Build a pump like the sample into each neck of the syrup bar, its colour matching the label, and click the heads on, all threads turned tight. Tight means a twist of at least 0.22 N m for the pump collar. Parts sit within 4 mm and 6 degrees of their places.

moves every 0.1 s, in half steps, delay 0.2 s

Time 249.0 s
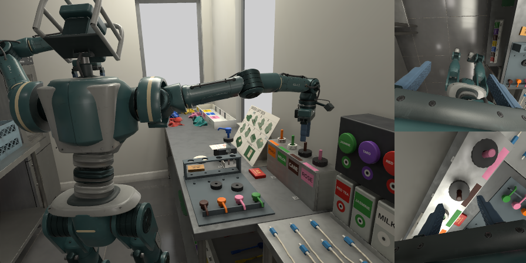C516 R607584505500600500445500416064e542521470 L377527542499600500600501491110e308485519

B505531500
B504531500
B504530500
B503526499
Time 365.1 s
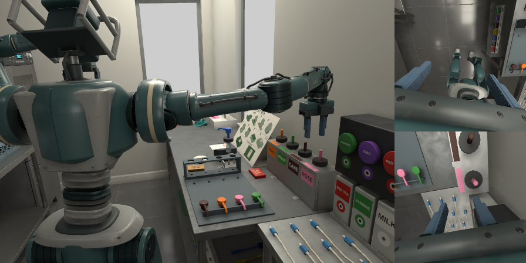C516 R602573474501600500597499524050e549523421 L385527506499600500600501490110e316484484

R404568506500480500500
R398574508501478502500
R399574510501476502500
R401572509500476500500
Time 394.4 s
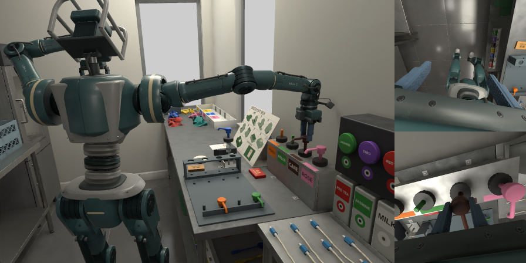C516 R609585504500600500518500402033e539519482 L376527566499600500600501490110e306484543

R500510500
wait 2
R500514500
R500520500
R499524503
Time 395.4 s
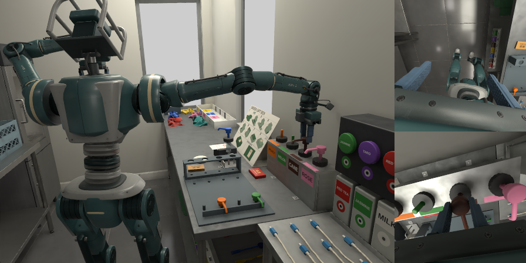C516 R609587504501600501517500401033e539519481 L375527566500600500600500490110e306484543

R499548503
hold
hold
R499550503
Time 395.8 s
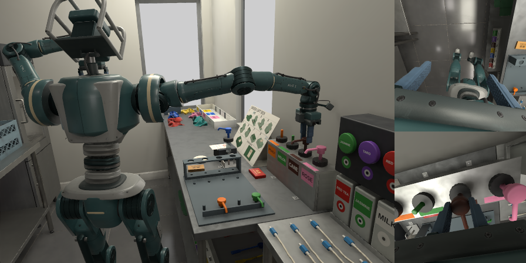C516 R609587504502600501517501401033e539520481 L374528566500600500600500490110e306484543

R501548502
R499548503
R499552503497498503500
hold
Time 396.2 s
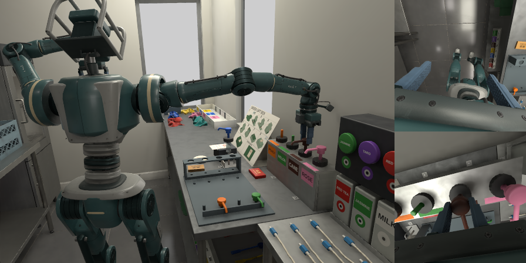C516 R609588504502600501517501401033e539521482 L374528566500600500600500491110e306484543

hold
R499540503
R499530503
R499518503
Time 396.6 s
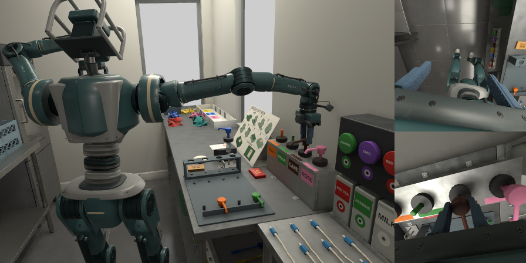C516 R609588504502600501517500401033e539520481 L374528566500600500600500490110e306484543

R497506503
R496496501
R498486501
R498486501
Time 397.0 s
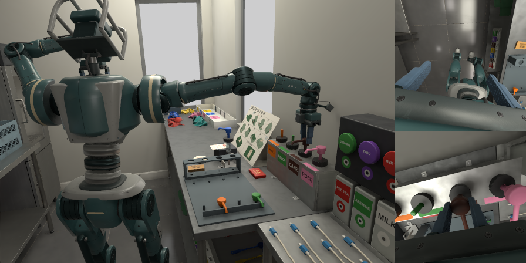C516 R609588504501600500518500402033e539520481 L376527566499600500600501490110e306484543

hold
R500494500
hold
R498498501
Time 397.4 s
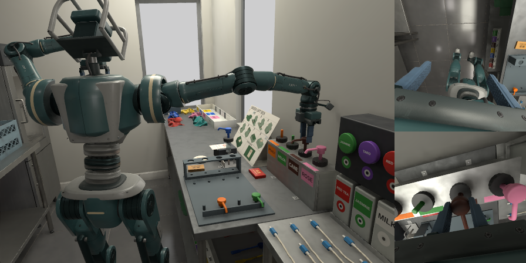C516 R609587504500600500518500402033e539519481 L376527566499600500600501490110e306484543

hold
hold
hold
R500500500
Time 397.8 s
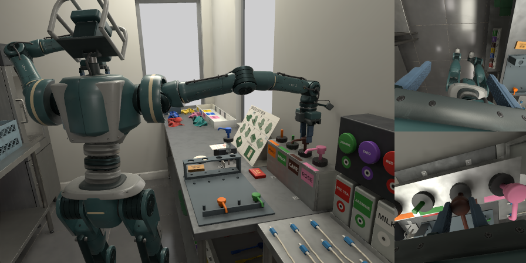C516 R609587504500600500518500402033e539519481 L376527566499600500600501490110e306484543

hold
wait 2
R498500501500500500517
hold
R500500500
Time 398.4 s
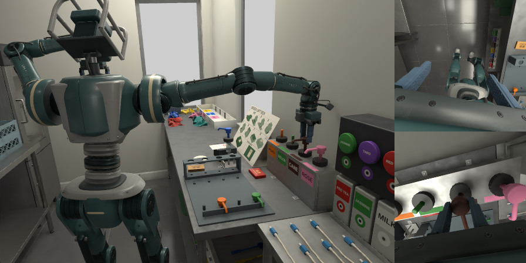C516 R609587504500600500518500402033e539519481 L376527566499600500600501490110e306484543

hold
hold
hold
R497478499
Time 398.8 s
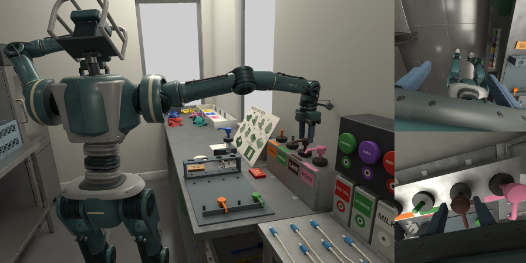C516 R609587505500600500518500402050e539519481 L376527566499600500600501490110e306484543

R495458498500498500500
R483460494500486500500
R466478489500470500500
R440492477500450500500
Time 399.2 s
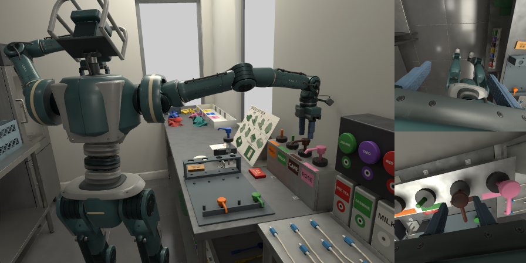C516 R608581504500600500520500402050e538516480 L376527566499600500600501491110e306484543

R418506469500434500500
R410526463500428500500
R408548466501428502500
R414570470499434503500e471482455
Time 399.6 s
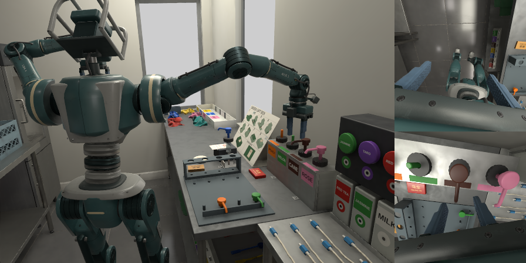C516 R594581499501600500557499418050e532503468 L376527566499600500600501490110e306484543

R419584470499436503500e482494468
R421588472500438500500
R423586471500440500500
R423586471498440501500
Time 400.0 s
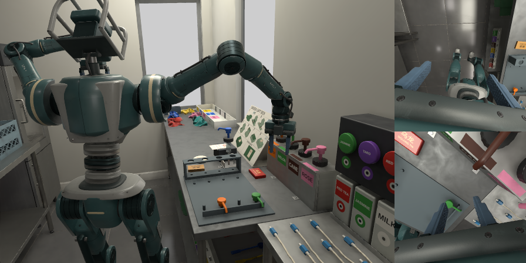C516 R575597491500600500590500456050e525499457 L376527566499600500600501490110e306484543

R426586472498440501500
R432580476500446500500
R444572480501454502500
R465558487500472500500
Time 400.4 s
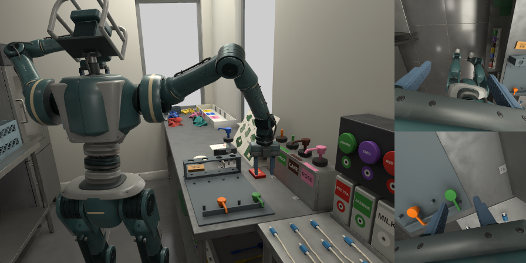C516 R558616485500600500600500501050e524501454 L376527566499600500600501490110e306484543

R485544495
R497524497
R502506499498500501500
R500500500
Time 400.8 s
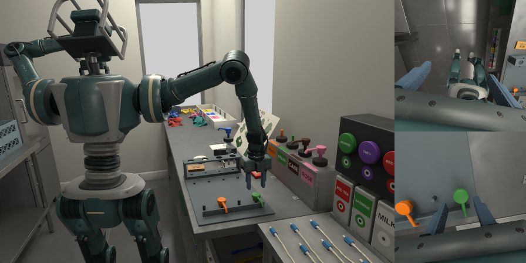C516 R552627483500600500598500518050e528506456 L376527566499600500600501490110e306484543

hold
R500502500
R501512502
R501526502
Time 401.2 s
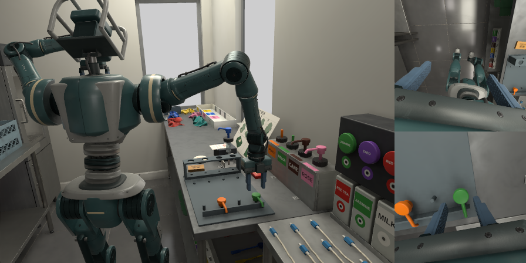C516 R552628483500600500598500518050e529507457 L376527566499600500600501490110e306484543

R501532502
R499532503
R500530500
R500524500
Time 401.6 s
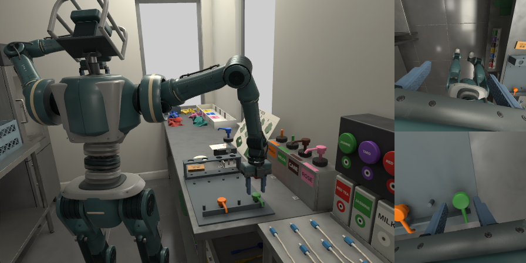C516 R552633483500600500598500518050e531510459 L376527566499600500600501490110e306484543

R500514500
hold
hold
hold
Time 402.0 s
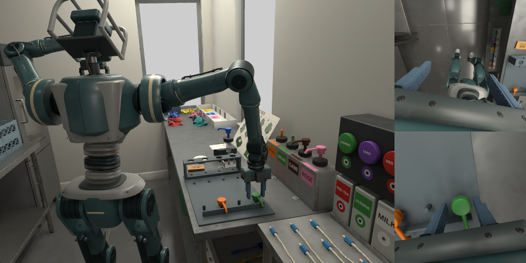C516 R552638483500600500598500518050e533513462 L376527566499600500600501490110e306484543

R500500500500500500480
hold
hold
hold
hold
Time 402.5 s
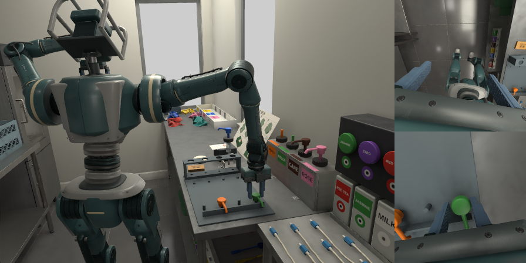C516 R552638483500600500598500518036e533513462 L376527566499600500600501490110e306484543

hold
R498488501500500500496
R501466502
R510444509500508500500
R525428521500522500500
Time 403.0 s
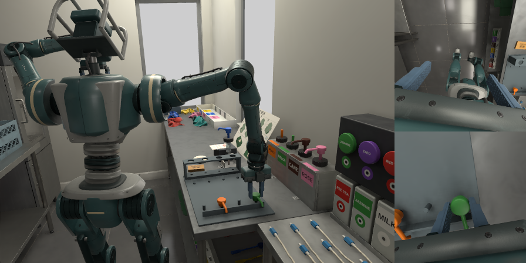C516 R552637483500600500598500518034e533513462 L376527566499600500600501490110e306484543

R542416532501536502500
R551410539503544501500
R556404543502546499500
R555404544500546500500
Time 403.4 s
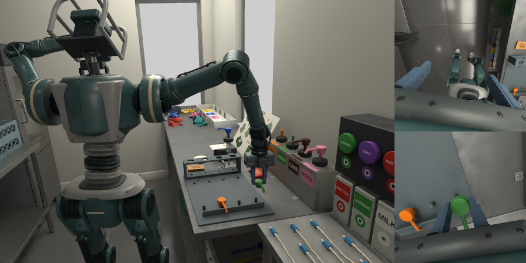C516 R557622487500600499600500503034e528505457 L376527566499600500600501491110e306484543

R555404544500548500500
R557404545500548500500
R560408546500548500500
R562414547500548500500
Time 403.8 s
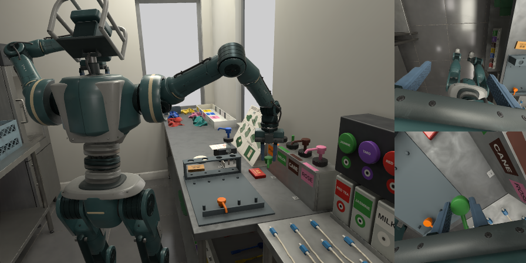C516 R569600497500600500594500467034e525500456 L376527566499600500600501490110e306484543

R570424555500556500500
R579442563500568500500
R578460561500568500500e537532576
R566476552500556500500
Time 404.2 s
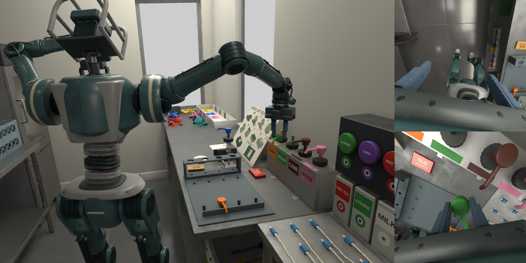C516 R583581508500600500575500433034e529500464 L376527566499600500600501490110e306484543

R558482547499548498500
R550486537501542497500
R539490526501532497500
R532490522501524497500
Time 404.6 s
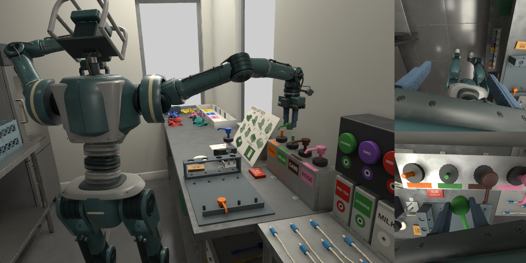C516 R598574520499600499538500408034e536509480 L376527566499600500600501491110e306484543

R521494516500518500500
hold
hold
hold
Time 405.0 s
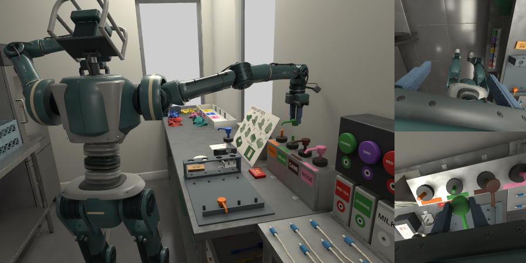C516 R605572525500600500519500402034e539516490 L376527566499600500600501490110e306484543

R500500500
R500508504500500500490
R500522511
R499534515
